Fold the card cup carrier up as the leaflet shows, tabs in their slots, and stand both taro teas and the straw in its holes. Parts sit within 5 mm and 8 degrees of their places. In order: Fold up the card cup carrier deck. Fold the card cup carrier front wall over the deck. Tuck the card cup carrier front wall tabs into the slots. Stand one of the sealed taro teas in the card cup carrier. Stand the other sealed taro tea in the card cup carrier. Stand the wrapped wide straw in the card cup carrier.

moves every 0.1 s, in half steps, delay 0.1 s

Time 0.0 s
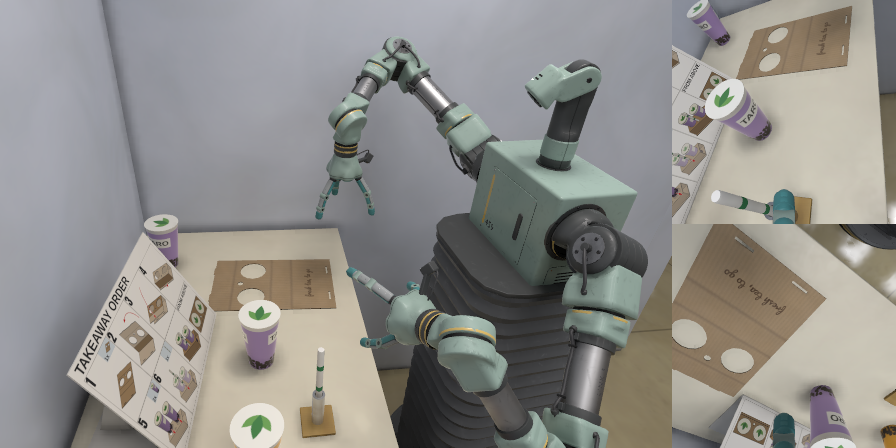C532 R514651522500600500522500402142t500418647i571541647m429541647e548565578 L528644417456538581587494550142t500582647i571459647m429459647e600672352

R503498500 L503498500
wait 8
R502496501t500501500i499500500m501500500 Lt500499500i499500500m501501500
R502494501t500509500i492496500m508496500 L502494501t500491500i492505500m508505500
R502490501t500512500i490494500m510494500 L502490501t500488500i490506500m510506500
R503490500t500511500i491494500m509494500 Lt500489500i490506500m510505500
Rt500507499i491495499m509495499 Lt500492500i491505500m510505500
Rt500506500i491495500m509495500 Lt500494500i490506500m510505500
Rt500505500i491495500m509495500 L503496500t500495500i490505500m509506500
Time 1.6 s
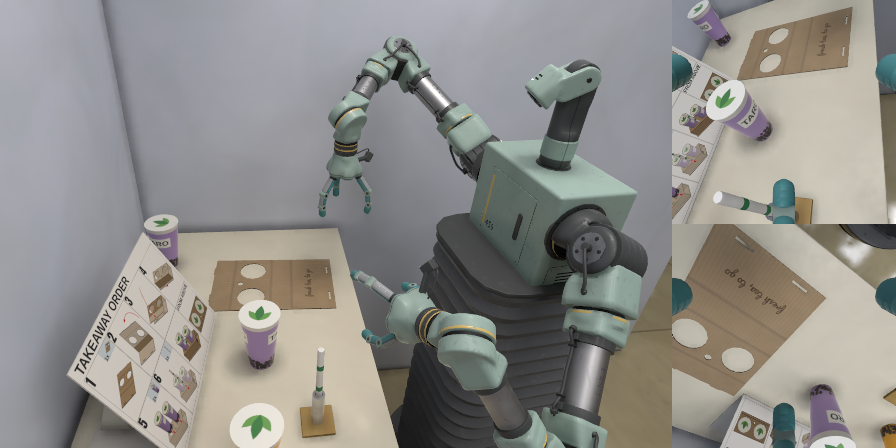C532 R514650522500600500522500402115t500433647i556533647m444533647e549565578 L528643418456538581587494550115t500566647i557467647m444467647e599672352

Rt500506500i490494500m510494500 Lt500495500i490505500m509506500
Rt500507500i490494500m510494500 Lt500493500i490506500m510506500
Rt500508500i490494500m510494500 Lt500492500i490506500m510506500
Rt500508500i490494497m510494497 Lt500491500i490506500m510506500
R504496501t500508500i490494493m510494493 L504496501t500491500i490506500m510506500
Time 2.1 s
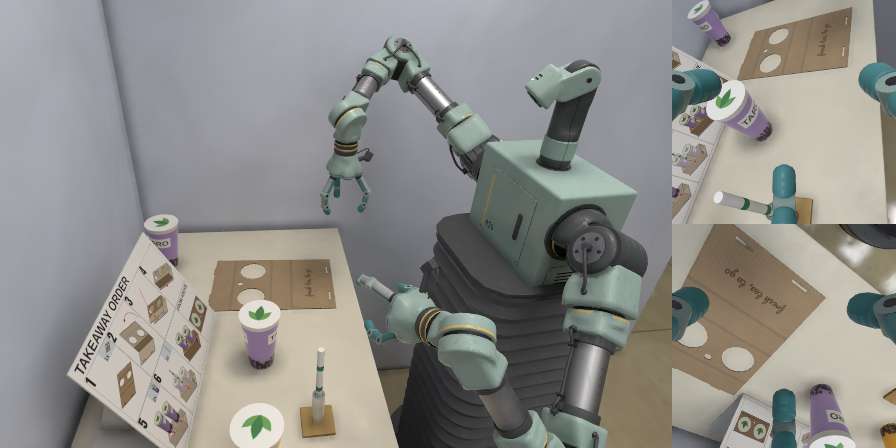C532 R514650522500600500522500402086t500444647i542524647m458524647e549565578 L528643418456538581587494550085t500556647i541476647m459476647e599672352

Rt500508500i491495491m509495491 Lt500492500i489506500m511506500
Rt500509498i496497494m504497494 Lt500491500i489506500m511506500
Rt500512493i498499497m502499497 L503496500t500488500i489507500m511506500
Rt500511492 L503496500t500488500i489507500m511506500
Rt500506501i493496497m507496497 Lt500487500i489507500m511507500
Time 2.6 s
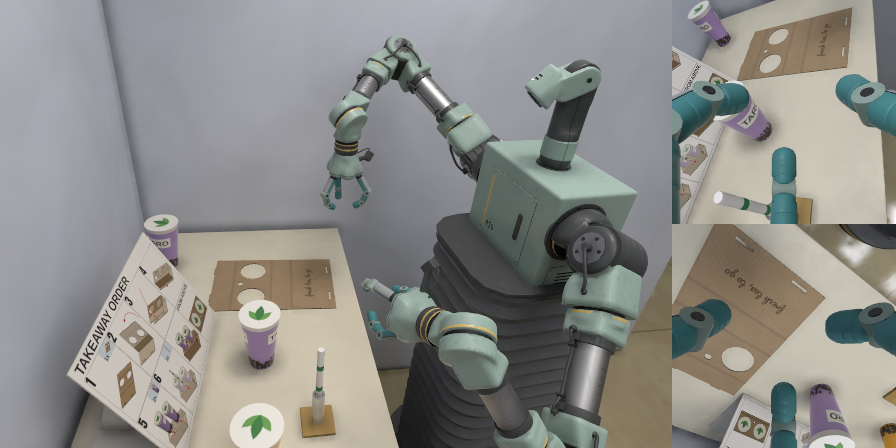C532 R514650522500600500522500402060t500458644i531518638m469518638e549565578 L529643418456538581587494550054t500542647i527484647m473484647e599672352

Rt500498501i500500499m500500499 Lt500487499i494503499m507504499
Rt500502496i501500500m499500500 Lt500487499i494503499m506503499
Rt500506495i496498498m504498498 Lt500487500m504502500
Rt500501497i502501501m498501501 Lt500498499i495503498m505503498
Rt500499499 Lt500491495i485509492m515509492
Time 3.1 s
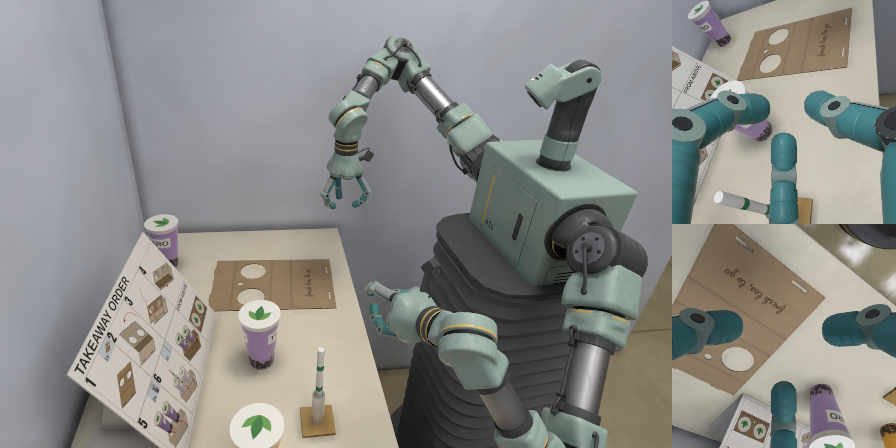C532 R514650522500600500522500402049t500466638i527516635m473516635e549565578 L529643417456538581587494550021t500520647i515491646m485491647e599672351

Rt500498499 Lt500497499i498501499m503502499
Ri501501500m499501500 L503496502t500490497i492505496m508505496
L507496505502504501500t500486494i486508491m514508490
L511492512503506502500t500504502i504497503m495497503e498496496
L516490519505512503500t500507505i508494505m491494505e499494494
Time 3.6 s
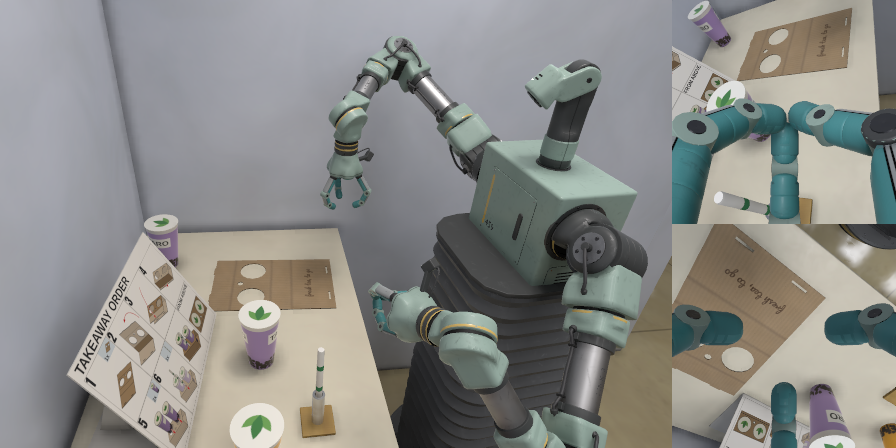C532 R514650522500600500522500402055t500464637i530518637m470518637e549565578 L529642418456537582587494549000t500510642i506498642m494498642e599672351

L522486525507514505500t500506504e500488490
L527480531508518506500m496497502e498486489
L531476536511522505500e499484487
L537474541514526505500e499482484
L541470543517528504500e500480483
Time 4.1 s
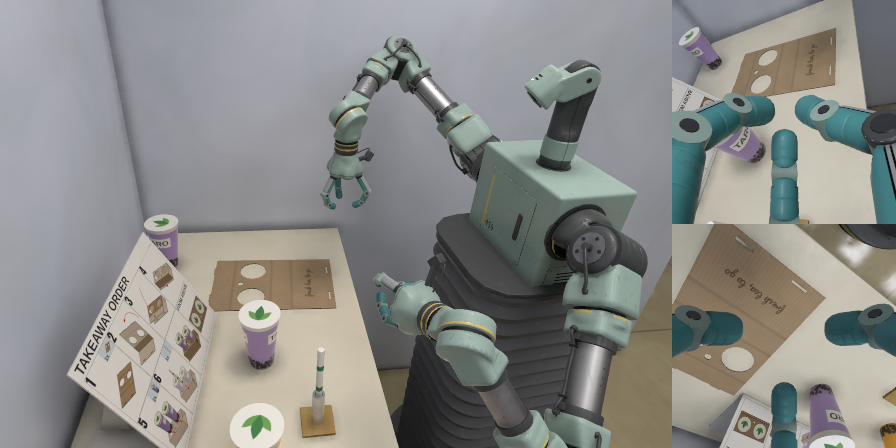C532 R514650522500600500522500402055t500464637i530518637m470518637e549565578 L533640423463533587591495541016t500517647i514492646m486492646e599670350

L545466544519528504500e501478481
L550460544523528502500e500476478
L551456543527528499500e503474478
L550454540532526496500e504472476
L548450533535524492500e506470475
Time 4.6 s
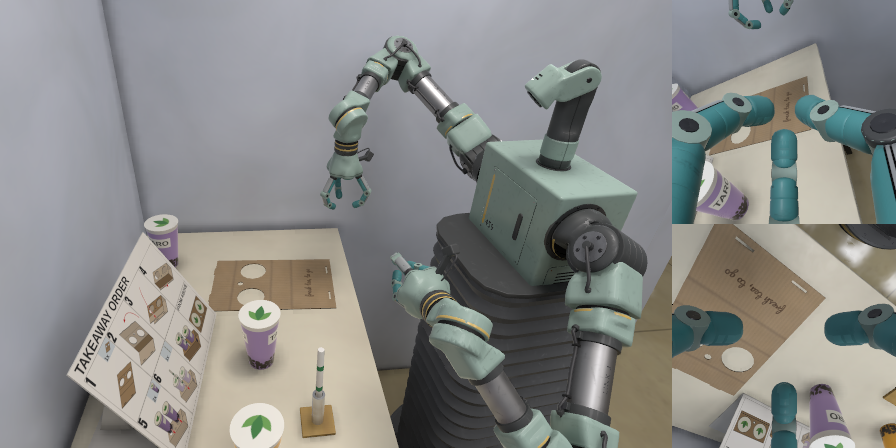C532 R514650522500600500522500402055t500464637i530518637m470518637e549565578 L543632433482518597598492520016t500517647i514492646m486492647e600664345

L544448528536520486500e507468476
L536446522540516481500e507466476
L525446517540510477500e508464474
L512448511542506471500e511464474
L498454503538498466500e511462474
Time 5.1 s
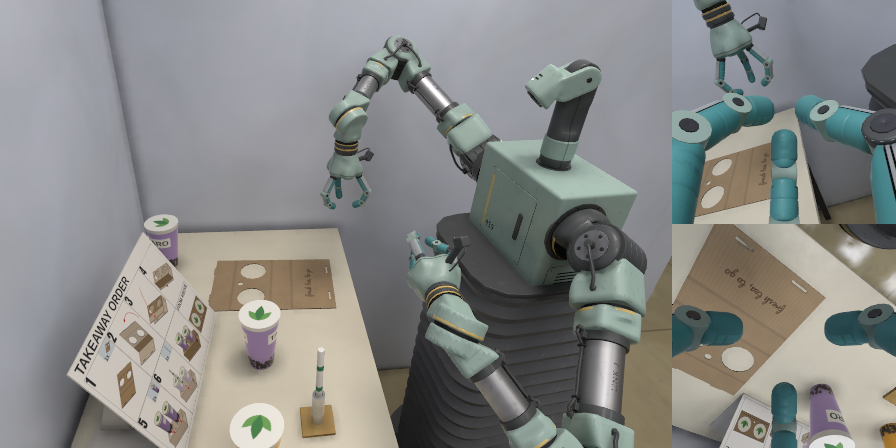C532 R514650522500600500522500402055t500464637i530518637m470518637e549565578 L550623438494497600598480505016t500517647i514492646m486492647e601658340

L483462496537492460500e514464476
L471474489534486455500e517464475
L458488483530480450500e519464477
L447506478526474445500e520464478
L438524474521470442500e522464476
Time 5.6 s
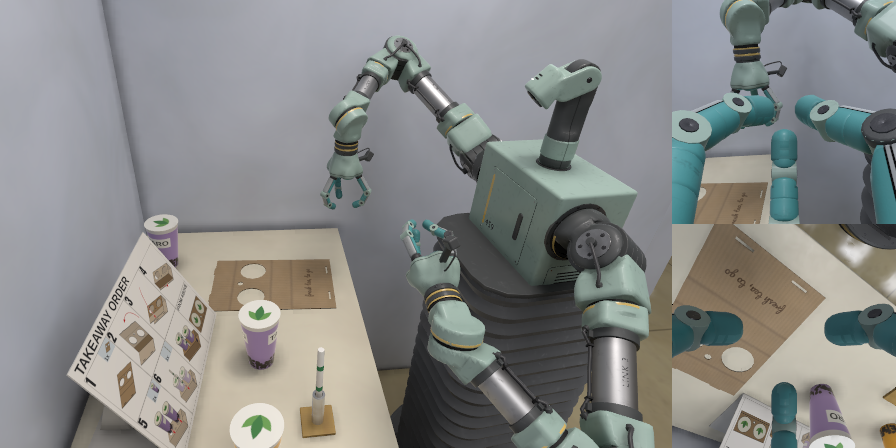C532 R514650522500600500522500402055t500464637i530518637m470518637e549565578 L546615437485475596589454502016t500517647i514492646m486492647e604651335

L434544469514466439500e522464479
L435562464507464437500e522462479
L440582460501464435500e523462482
L449598457497464434500e525464481
L460610453493466434500
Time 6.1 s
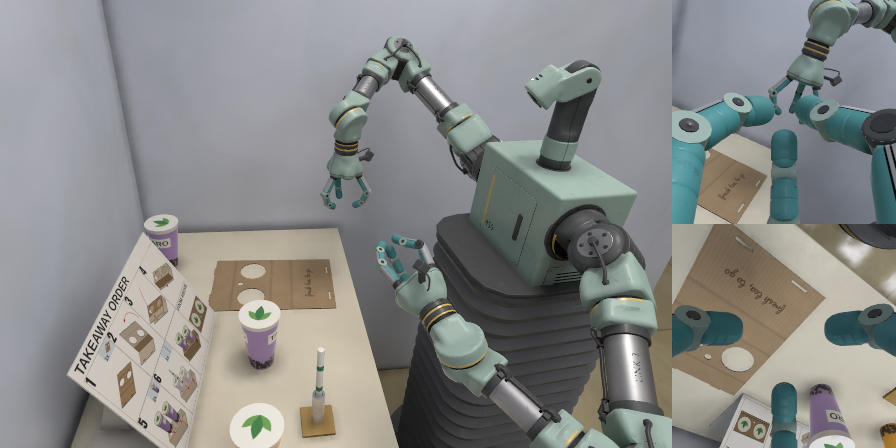C532 R514650522500600500522500402055t500464637i530518637m470518637e549565578 L532624430455478586562422513016t500517647i514492646m486492647e609644331

L474620450490468434500
L487624449487470435500e525466486
L503626451486472436500e525470488
L516622453484476440500e524474490
L528618453482480441500e522472489
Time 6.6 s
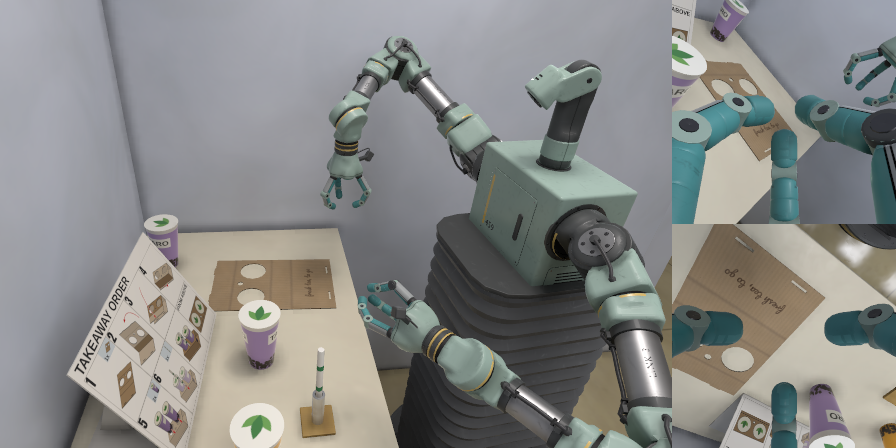C532 R514650522500600500522500402055t500464637i530518637m470518637e549565578 L526651420433512573514405528016t500517647i514492646m486492647e616636327

L537610458483484444500e519474491
L544600462484488450500e519476491
L547588467486490454500e516482494
L547576472487492459500
L546562476490494466500
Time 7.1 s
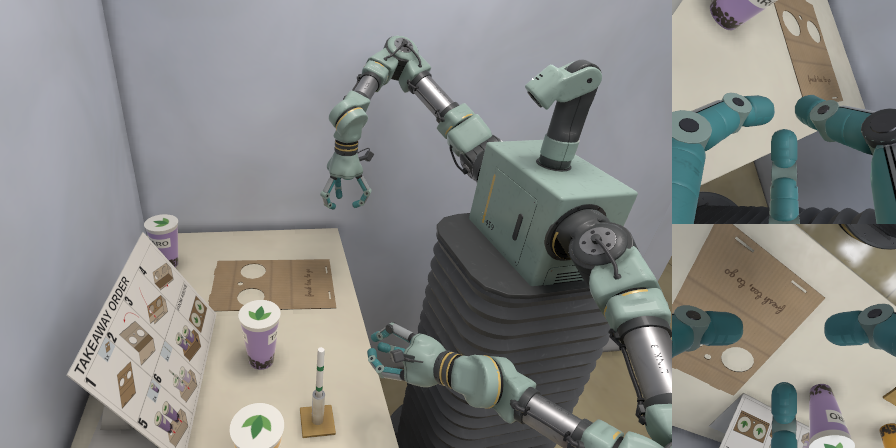C532 R514650522500600500522500402055t500464637i530518637m470518637e549565578 L532671412435540564480409537016t500517647i514492646m486492647e620633326

L541550480491496472500
L535538485494498477500
L526526491495498482500
L516516494
hold
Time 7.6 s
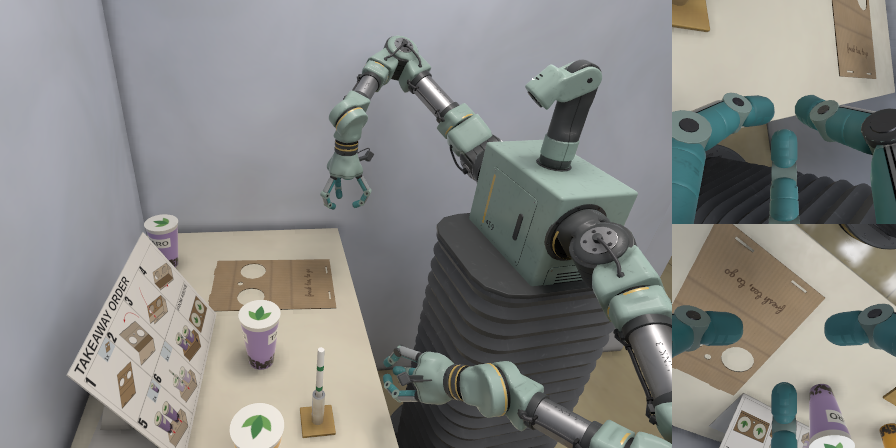C532 R514650522500600500522500402055t500464637i530518637m470518637e549565578 L539682407442556560462417541016t500517647i514492646m486492647e622630325

L506502499
hold
hold
hold
B501502498
B504511491
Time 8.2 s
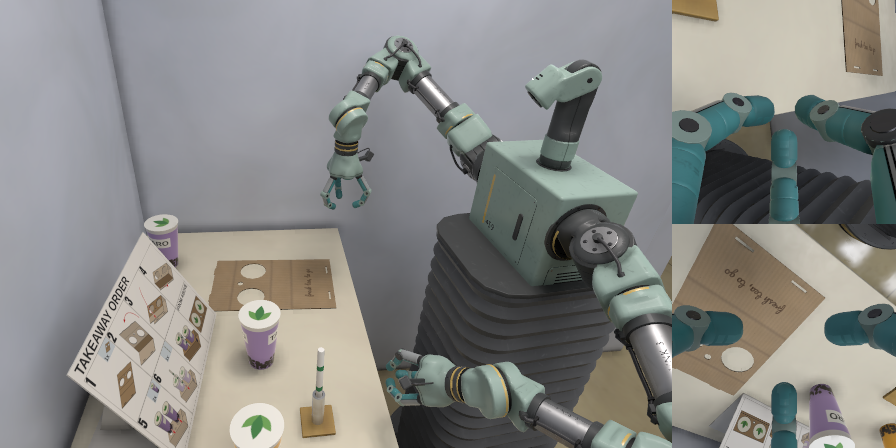C532 R514650522500600500522500402055t500464637i530518637m470518637e549565578 L540683407444558559460418542016t500517647i514492646m486492647e622630325

B509525480
B514539469
R501494484 B517548462
B518551460
B517547463
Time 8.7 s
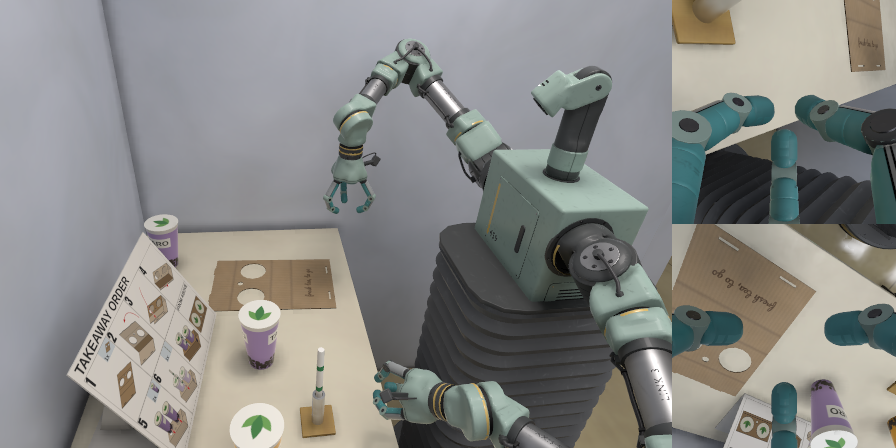C532 R517649512500600500511500401055t500464637i530518637m470518637e558565564 L531683395450558565465418545016t500517647i514492646m486492647e603630305

B513537470
B508522481
hold
hold
hold
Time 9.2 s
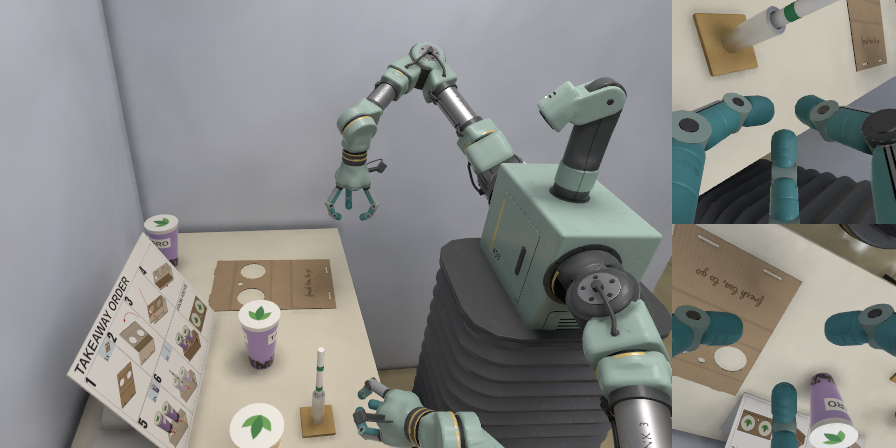C532 R519650509500600500505500400055t500464637i530518637m470518637e564565558 L525683391455558568468418548016t500517647i514492646m486492647e592630296

hold
hold
hold
hold
hold
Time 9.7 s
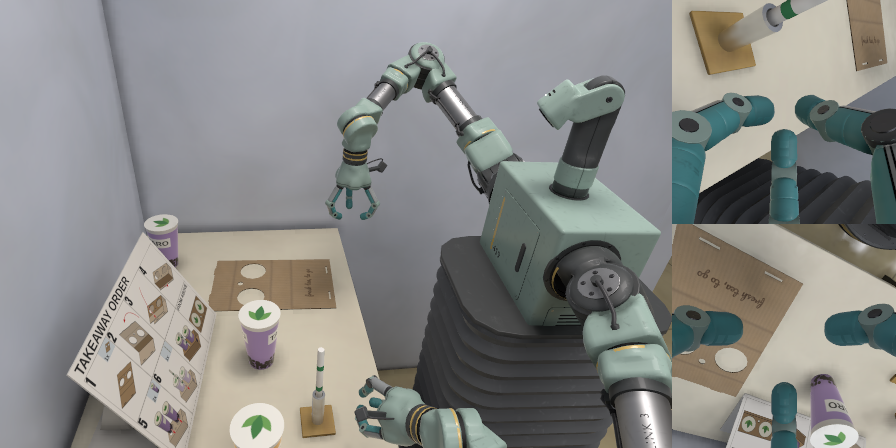C532 R519650508500600500505500400055t500464637i530518637m470518637e563565557 L525683390454557568467418547016t500517647i514492646m486492647e592630296

hold
hold
hold
hold
hold
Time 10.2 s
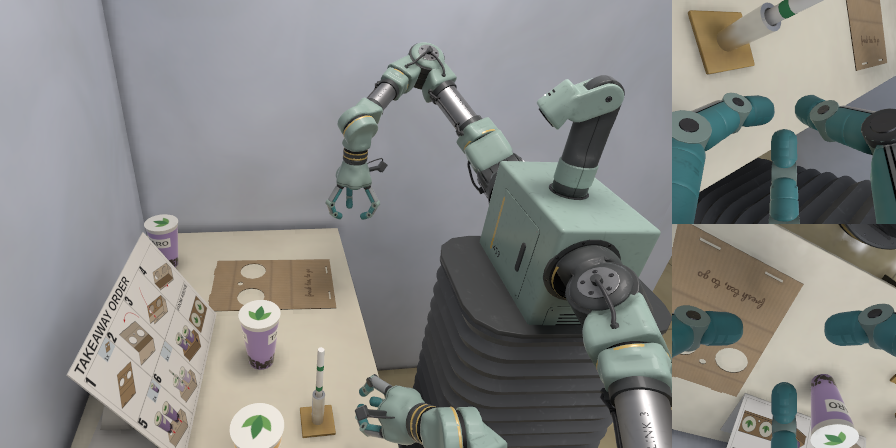C532 R519650508500600500505500400055t500464637i530518637m470518637e563565557 L525683391454558568468418548016t500517647i514492646m486492647e592630296

hold
R503498500497500500500
R503498495492502501500e505504506
R504498491483506503500e512506511
R503496485475508504500e521510519
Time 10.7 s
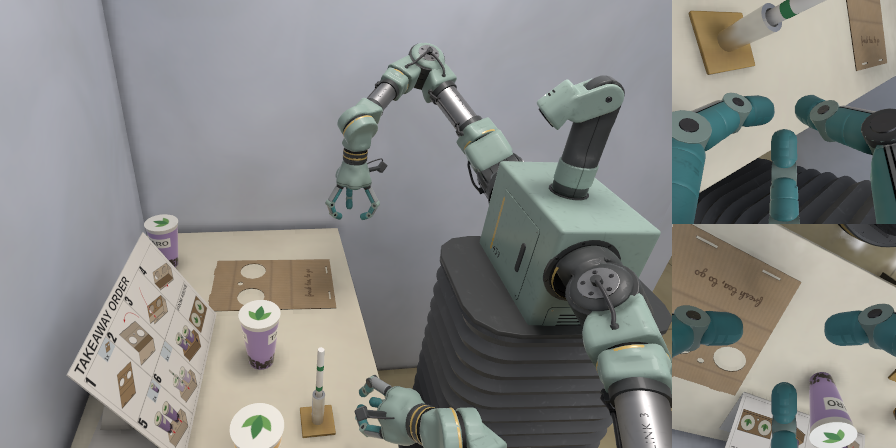C532 R519650508500600498505498400055t500464637i530518637m470518637e563565558 L525683391454558568468418548016t500517647i514492646m486492647e592630296

R503494478467512506500e529516528
R499490473457514509500e538524536
R497486466449518511500e545528541
R490478462441522515500e551532543
R483468459434528517500e556544549
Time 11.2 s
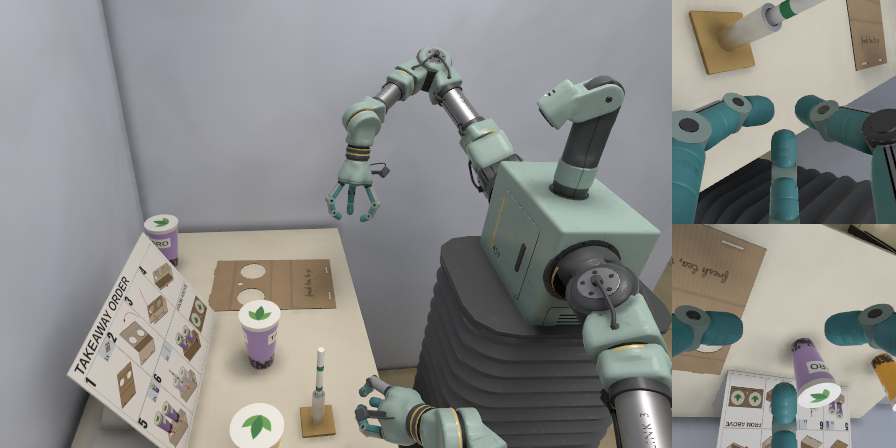C532 R518648502494596473497472404055t500464637i530518637m470518637e569568563 L525683391454558568468418548016t500517647i514492646m486492647e592630296

R473456459427532520500e558552550
R462444464424538522500e558562550
R452434471420544524500e557570547
R443426484418550526500e557576545
R437420500417554525500e553586542
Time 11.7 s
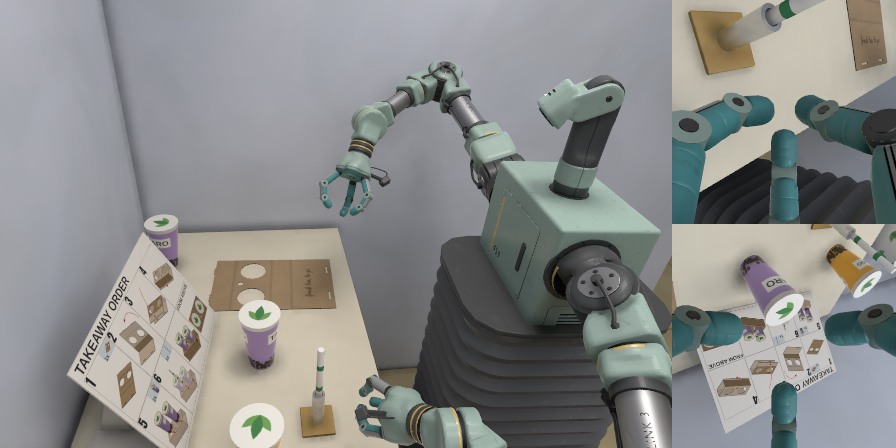C532 R510637493467565432483425436055t500464637i530518637m470518637e583581575 L525683391454558568468418548016t500517647i514492646m486492647e592630296

R433420519418558523500e549594539
R432424538420560520500e543596533
R432436555423562517500
R436450567428564513500
R440468575432564506500
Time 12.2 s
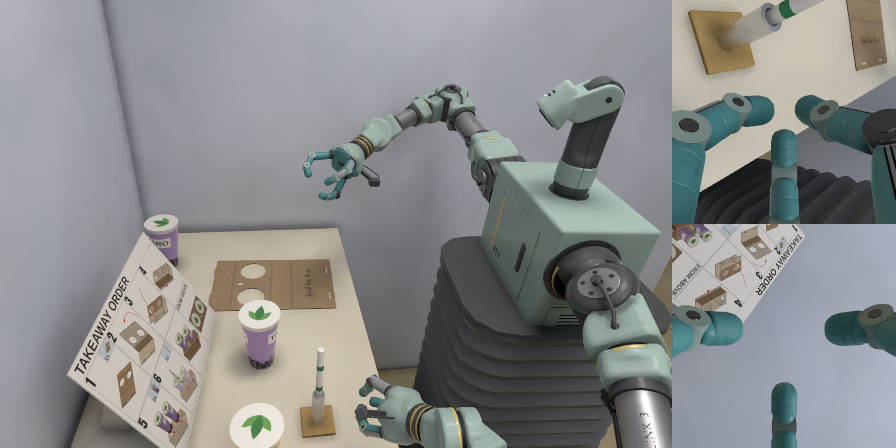C532 R495622500432520430479402492055t500464637i530518637m470518637e592599581 L526683391454558568468418548016t500517647i514492646m486492647e592630296

R447484575438560501500e512594511
R456500574445556498500
R464516570453550494500
R471524563460546491500
R478532553466540489500
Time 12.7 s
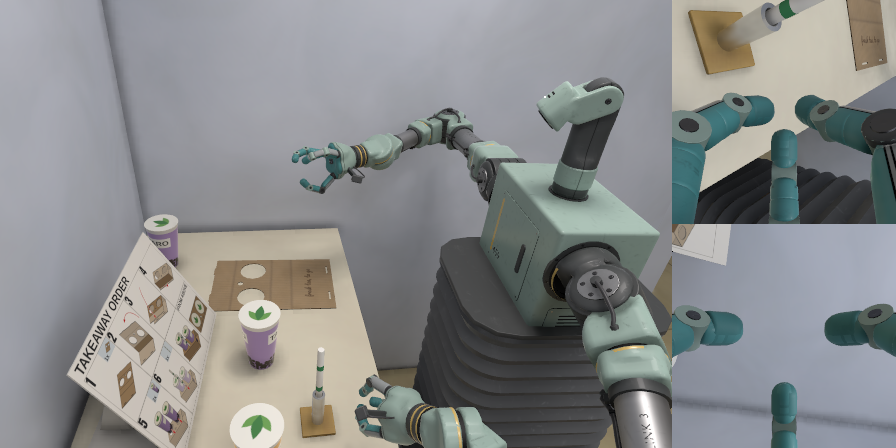C532 R484621514410500457483408535055t500464637i530518637m470518637e594616582 L525683391454558568468418548016t500517647i514492646m486492647e592630296

R484532540472532488500
R488530531478526490500
R492524521482520490500
R497518515
hold
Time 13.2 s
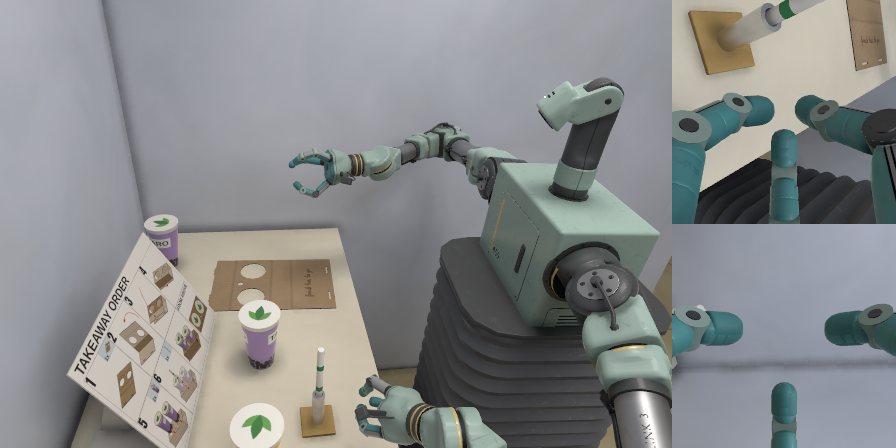C532 R481627521404501473485416552055t500464637i530518637m470518637e592625581 L525683391454558568468418548016t500517647i514492646m486492647e592630296

hold
R503498502498502499500
hold
R503498500
hold
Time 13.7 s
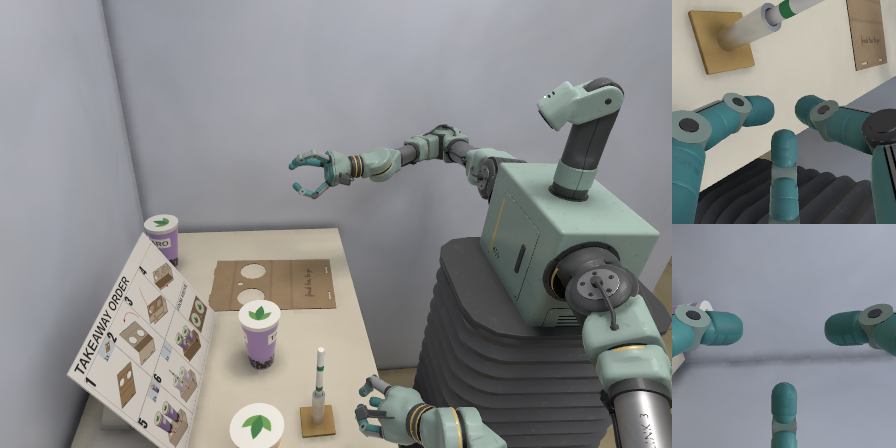C532 R481628522403502474484417553055t500464637i530518637m470518637e592626581 L525683391454558568468418548016t500517647i514492646m486492647e592630296

hold
hold
R502502504498502499500
R500510507495506497500
R498522510490512493500
R496534512485516490500e490534490
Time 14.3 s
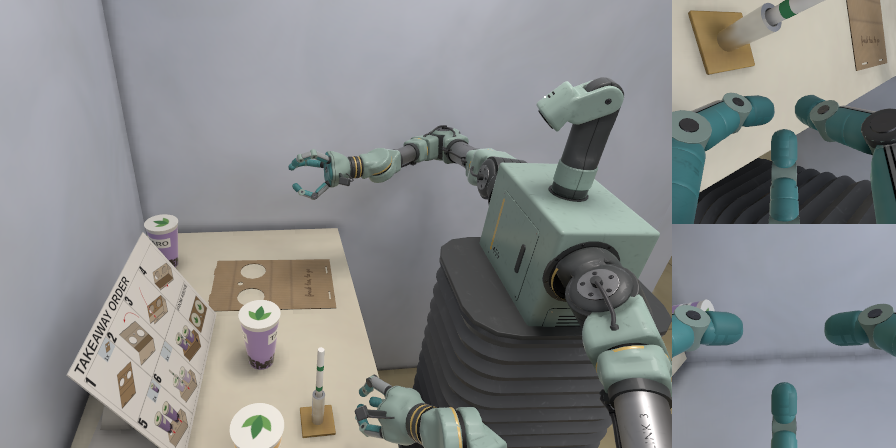C532 R480629522403503476484418555055t500464637i530518637m470518637e592628581 L525683391454558568468418548016t500517647i514492646m486492647e592630296

R495548511481520485500e485542487
R494562508479524478500e477548484
R496578502478526472500e472558481
R499592492480526466500e462566474
R503602478481524460500e455570466
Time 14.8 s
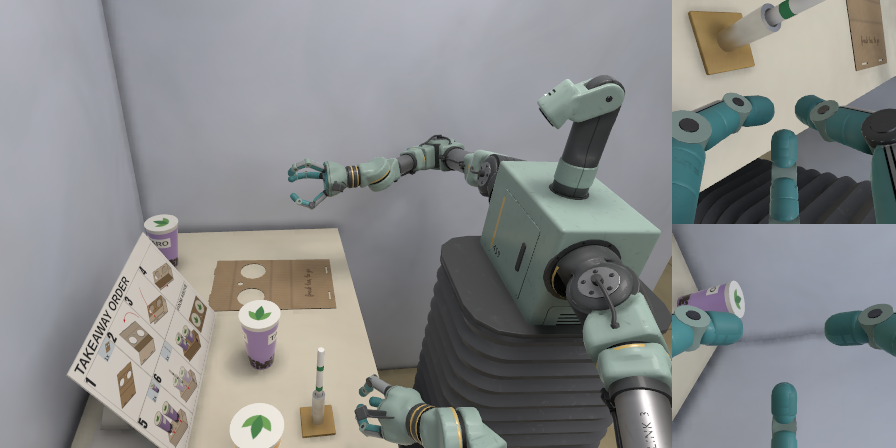C532 R479639524401511488484426566055t500464637i530518637m470518637e589635578 L525683391454558568468418548016t500517647i514492646m486492647e592630296

R509612460485520455500e447572461
R516616443488516450500e438572452
R524618424493510447500e430570446
R533610408501504447500e422564441
R542602395509496445500e414556435
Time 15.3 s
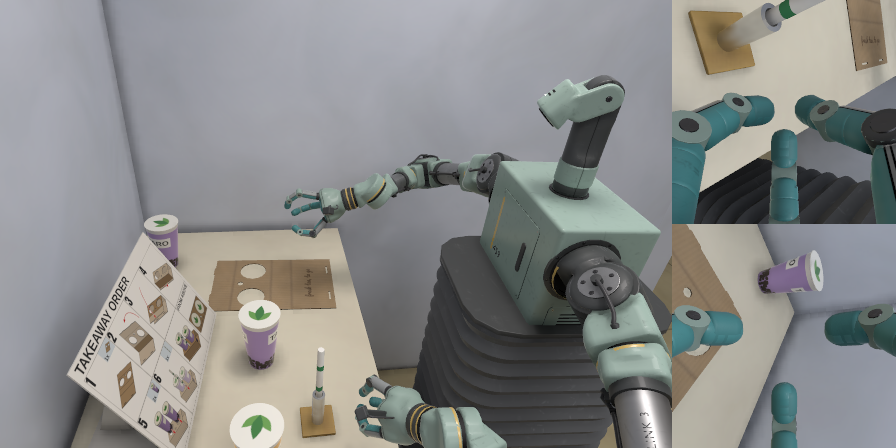C532 R480662517408539499474440576055t500464637i530518637m470518637e580648571 L525683391454558568468418548016t500517647i514492646m486492647e592630296

R549588388517488448500e410548430
R553572386524480451500e408538426
R556554388531472456500e407530423
R554538394536466462500e408520421
R552524402539462469500e411512421
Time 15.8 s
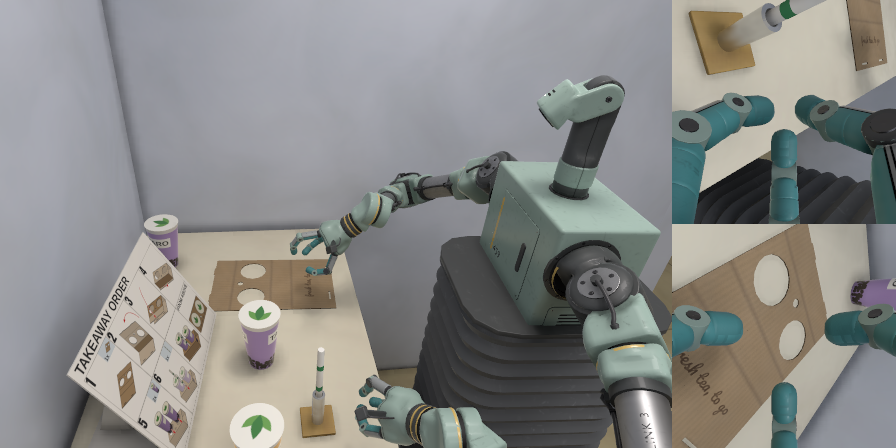C532 R491682494428570499446446564055t500464637i530518637m470518637e559659555 L525683391454558568468418548016t500517647i514492646m486492647e592630296

R546510413542460475500
R539500423541460483500
R533492432540460489500
R526488442536462494500
R520486453532466496500
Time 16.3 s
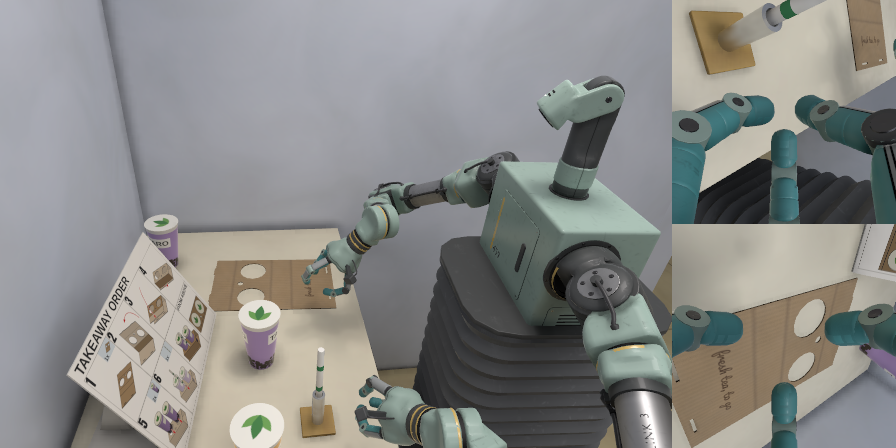C532 R499684477439579502425442530055t500464637i530518637m470518637e545658541 L525683390454558568468418548016t500517647i514492646m486492647e592630296

R516484463527472497500
R512486472522478500500e469490464
R509488480514484500500e479496473
hold
hold
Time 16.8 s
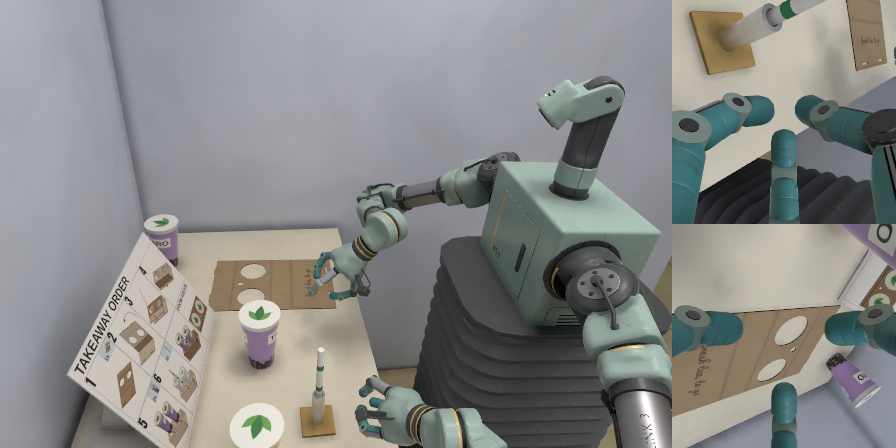C532 R501682470439579504421439507055t500464637i530518637m470518637e539656534 L525683390454558568468418548016t500517647i514492646m486492647e592630296

hold
hold
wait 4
B500499501
B501490507
R502496504 B503475518
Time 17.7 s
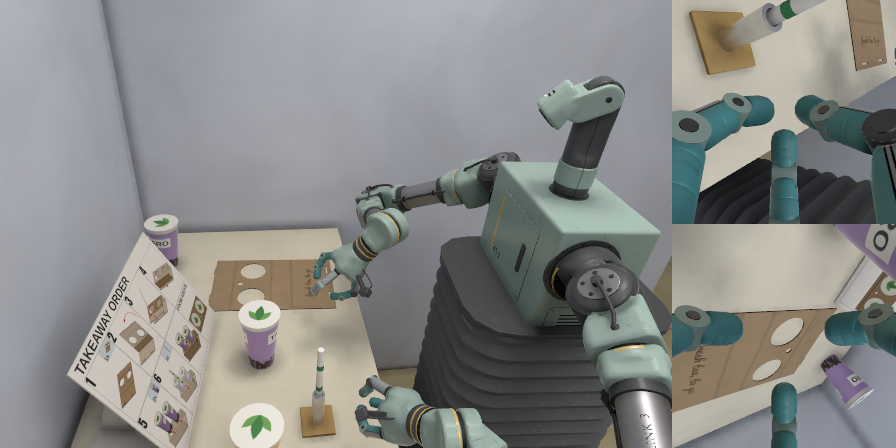C532 R501682470440580504421439506055t500464637i530518637m470518637e538656535 L526683390454557568467418547016t500517647i514492646m486492647e593630297

B505459529
B506449537
B506445539
R500500503 B506448537
B505458530
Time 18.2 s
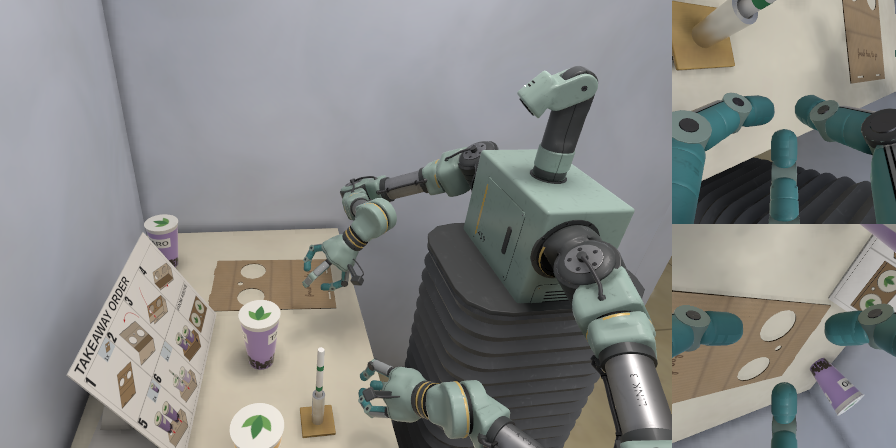C532 R494682481440580497420439497055t500464637i530518637m470518637e522656549 L527683404447558562462418544016t500517647i514492646m486492647e605630319

B503474519
hold
hold
hold
hold
